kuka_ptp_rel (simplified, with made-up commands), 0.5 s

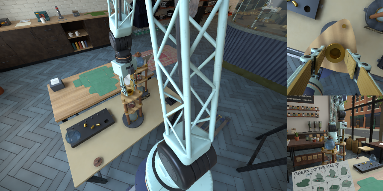R joints 8 19 134 -2 28 -18, 525 -76 1121, -2 -1 -100, 19 -98 1, 55. Torso joints 234. Base. Camera 42 163 1661, 53 -40 -75, -60 -80 0

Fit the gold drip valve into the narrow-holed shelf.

PTP_REL {A1 0.03, A2 0.89, A3 0.46, A4 -0.10, A5 -1.35, A6 0.08}
GRIP(45.0)
